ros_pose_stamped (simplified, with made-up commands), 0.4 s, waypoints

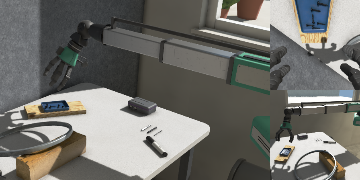R 669 837 894, -11 53 -84, -98 -22 0, 93, tips 18 -54 146, 18 54 147, -18 54 147, -18 -54 147. Camera -1051 852 1571, 91 -19 -38, -17 -98 8
pose: {position: {x: 0.6688, y: 0.8369, z: 0.8938}, orientation: {x: -0.749, y: 0.600, z: 0.218, w: 0.178}}
gripper: {position: 0.0925}
thumb: {thumb_x: 0.0183, thumb_y: -0.0544, thumb_z: 0.1464}
index: {index_x: 0.0184, index_y: 0.0542, index_z: 0.1466}
middle: {middle_x: -0.0184, middle_y: 0.0539, middle_z: 0.1468}
ring: {ring_x: -0.0184, ring_y: -0.0541, ring_z: 0.1467}

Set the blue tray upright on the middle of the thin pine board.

finished: true
